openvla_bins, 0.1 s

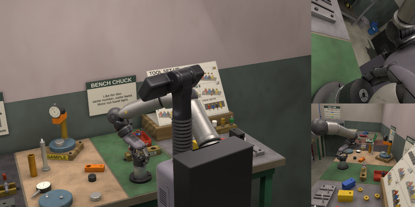R -65 227 1701, 4 94 34, 82 16 -55, 44, tips 13 12 104, 20 68 105, 5 68 105, -9 36 47. Base. Camera 867, -4 -94 -34

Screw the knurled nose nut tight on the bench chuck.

128 128 128 130 168 142 92 128 128 128 128 128 128 128 129 128 128 128 128 128 128 128
